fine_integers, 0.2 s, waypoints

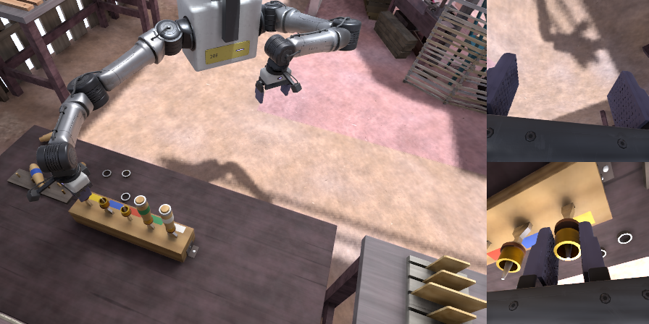R 499 -688 154, -1 0 -100, -88 -48 1, 24. L 448 3 277, 0 0 -100, 0 -100 0, 94. Base. Camera 1151 -518 983, -53 32 -79, 45 89 6
49926,-68804,15372,26986,-16049,-125,2430,44811,305,27662,-31416,-7,7,9400,0,0,0

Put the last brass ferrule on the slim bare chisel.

49923,-68804,14472,26992,-16057,-103,4030,44820,292,27670,-31416,-5,3,9400,13,0,1
